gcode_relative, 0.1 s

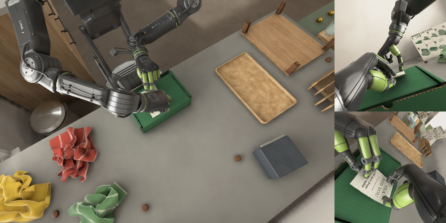R 561 -54 101, -1 0 -100, 5 100 0, 38, tips 15 20 124, 24 73 125, 6 73 125, -10 40 66, -21 39 59. L 480 -47 108, 71 -32 -63, -68 -7 -73, 2, tips 15 -38 124, 24 -55 125, 6 -55 125, -10 -41 66, -21 -39 60. Base. Camera 847 -152 741, -36 17 -92, 55 83 -6

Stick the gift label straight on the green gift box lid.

T1 G91 G1 X-0.7 Y-0.5 Z-2.3 A0.0 B0.0 C0.0 S37.6
T2 G91 G1 X0.0 Y0.0 Z0.0 A0.0 B0.0 C0.0 S1.9
